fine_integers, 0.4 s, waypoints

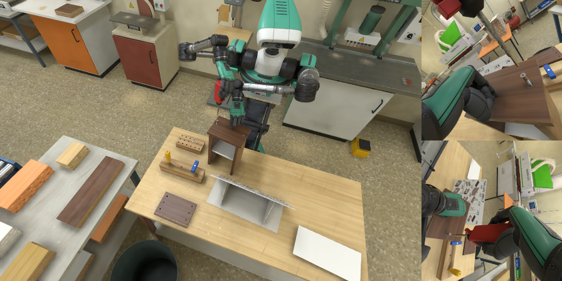R 442 -168 544, 36 -22 -91, 50 87 -1, 37, tips 15 20 124, 21 72 126, 4 72 126, -13 68 122, -27 68 109. L 447 -89 335, 31 6 -95, -92 -24 -32, 0, tips 21 -44 80, 18 -46 124, 6 -44 75, -10 -40 66, -22 -39 60. Base. Camera 1208 29 1209, -58 -18 -80, -33 94 3
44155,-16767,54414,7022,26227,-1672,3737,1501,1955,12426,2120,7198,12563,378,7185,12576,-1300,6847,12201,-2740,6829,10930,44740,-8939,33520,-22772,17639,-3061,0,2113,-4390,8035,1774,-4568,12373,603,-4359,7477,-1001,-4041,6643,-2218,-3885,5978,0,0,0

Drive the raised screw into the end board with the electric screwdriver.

44892,-16797,52807,7058,26323,-1594,2256,1371,3337,12132,2096,6526,12438,392,6703,12437,-1281,6685,12163,-2733,6815,10928,45010,-8913,31680,-22806,17761,-2673,0,2202,-4479,7996,1669,-4865,12467,605,-4359,7469,-993,-4064,6637,-2213,-3887,5970,14,10,1
